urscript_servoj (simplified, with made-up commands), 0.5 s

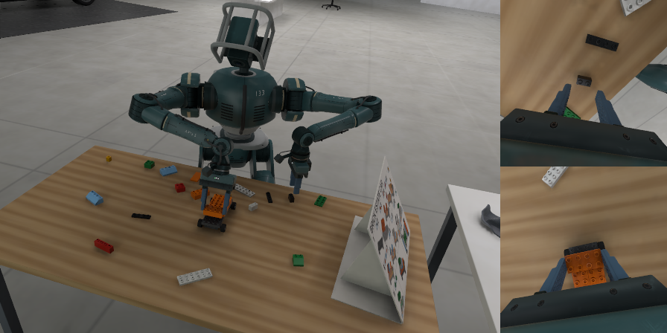R joints 101 26 -108 99 75 -76 93, 528 -108 73, 37 -12 -92, -30 -95 0, 63. L joints 106 52 -112 124 -87 77 -16, 369 193 62, 0 0 -100, -100 -8 0, 47. Torso joints 232. Base. Camera 1531 -118 828, -86 10 -50, 7 99 7
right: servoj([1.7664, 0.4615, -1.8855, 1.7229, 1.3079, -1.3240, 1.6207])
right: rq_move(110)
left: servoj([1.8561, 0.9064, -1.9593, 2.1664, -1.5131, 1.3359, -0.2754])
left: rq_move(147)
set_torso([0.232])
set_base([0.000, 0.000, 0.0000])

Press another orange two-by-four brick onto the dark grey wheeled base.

right: servoj([1.7337, 0.4598, -1.9003, 1.7218, 1.2715, -1.3021, 1.6383])
right: rq_move(132)
set_base([0.000, 0.000, -0.0001])
